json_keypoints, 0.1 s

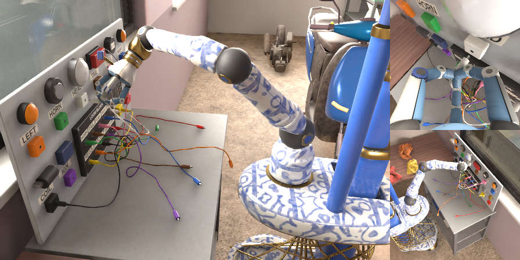R 675 63 271, 49 56 -67, 23 -83 -51, 0, tips 0 -8 133, 8 2 129, -3 6 134. Base. Camera 264 972 742, 11 -85 -51, -99 -13 1
{"arm": {"points": [616.2, -3.5, 352.2, 672.2, 71.4, 276.4, 676.8, 54.9, 266.1], "thumb": [0.0, -8.1, 132.8], "index": [8.0, 1.5, 129.4], "middle": [-3.1, 6.2, 134.0]}, "base": [0.0, 0.0, 0.000]}

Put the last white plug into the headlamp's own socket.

{"arm": {"points": [625.7, -5.5, 355.1, 677.7, 71.2, 278.2, 682.3, 54.9, 267.6], "thumb": [0.0, 3.1, 123.3], "index": [-4.0, -2.4, 120.9], "middle": [13.1, -7.2, 117.2]}, "base": [-0.1, 0.0, 0.000]}
